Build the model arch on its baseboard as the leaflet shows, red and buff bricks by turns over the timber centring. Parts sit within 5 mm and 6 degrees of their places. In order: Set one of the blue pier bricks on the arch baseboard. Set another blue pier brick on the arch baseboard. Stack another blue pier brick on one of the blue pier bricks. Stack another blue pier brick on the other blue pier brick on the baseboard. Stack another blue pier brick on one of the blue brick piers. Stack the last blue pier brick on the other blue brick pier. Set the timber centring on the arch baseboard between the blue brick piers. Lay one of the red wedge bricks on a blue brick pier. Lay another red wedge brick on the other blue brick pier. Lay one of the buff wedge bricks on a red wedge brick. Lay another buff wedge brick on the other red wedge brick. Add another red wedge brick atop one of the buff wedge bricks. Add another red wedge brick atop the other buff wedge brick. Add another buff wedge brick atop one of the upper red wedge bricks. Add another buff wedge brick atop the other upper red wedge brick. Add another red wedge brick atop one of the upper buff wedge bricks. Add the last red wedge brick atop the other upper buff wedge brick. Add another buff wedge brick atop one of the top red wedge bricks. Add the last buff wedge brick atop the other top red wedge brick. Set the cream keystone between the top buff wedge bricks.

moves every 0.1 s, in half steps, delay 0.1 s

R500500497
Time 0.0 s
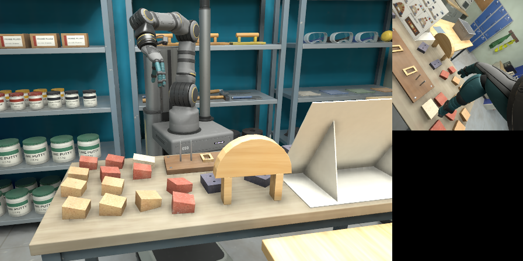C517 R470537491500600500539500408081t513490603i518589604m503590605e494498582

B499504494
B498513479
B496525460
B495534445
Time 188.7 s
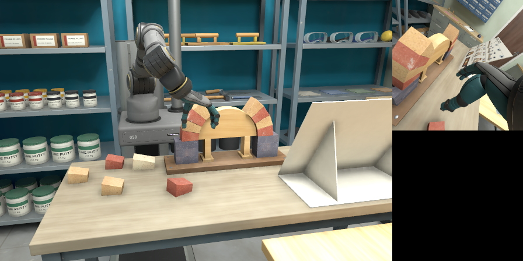C517 R499564452499596528600500502070t513498605i518581606m504581606e461504511

R415560430541592492500e464536463
R417562431541592486500
R417564434539592482500
R417568437536592477500
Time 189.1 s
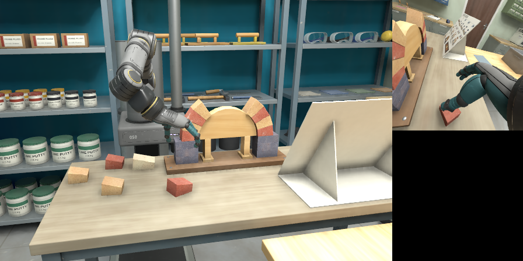C517 R488573442522587544590500456070t513498605i518581606m504581606e455510505

R418574438532586475500
R422580442525578477500
R443576456517556483500
R466568472510534490500
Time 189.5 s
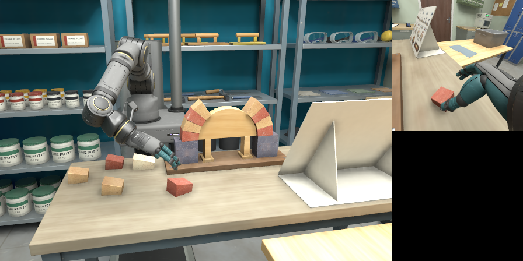C517 R478583434547577543567500426070t513498605i518581606m504581606e450514502

R487548488
R501532499
hold
R503508503499502499500
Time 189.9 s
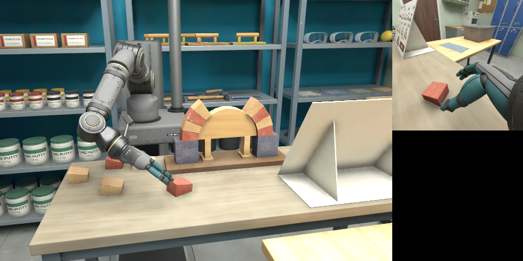C517 R476591432554574540559500419070t513498605i518581606m504581606e447519500

R501502501
hold
hold
hold
hold
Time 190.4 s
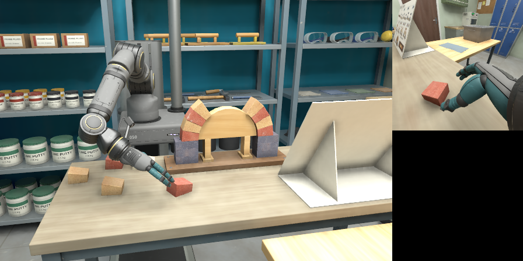C517 R476591432555574539558500419070t513498605i518581606m504581606e447518500

hold
R501500501
hold
hold
R500498500
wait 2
R509510508t500505500i500496500m500496500
R520524517
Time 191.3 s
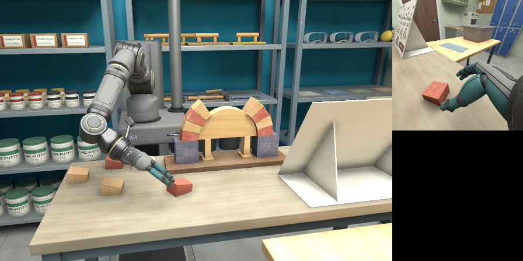C517 R477591432555574539558500419068t513499605i518580606m504580606e447518500

R536540526i500496500m500496500
R544550532501500501500t499504500i500496500m500496500
R544550532t499504500i500496500m500495500e527504498
R539544529t500504500i500496500m500495500
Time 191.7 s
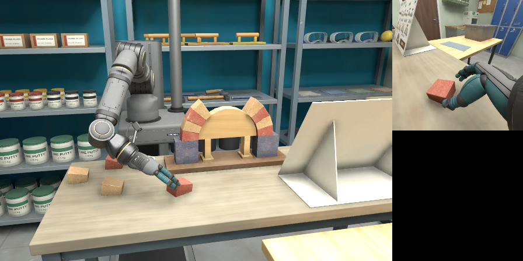C517 R482597436554574539558500419058t513504605i518575606m504575606e448518500

R529534522t500504500i500496500m500495500
R520524517t500504500i500496500m500495500
R511514508t500504500i500496500m500495500
Rt500504500i500495500m500499500
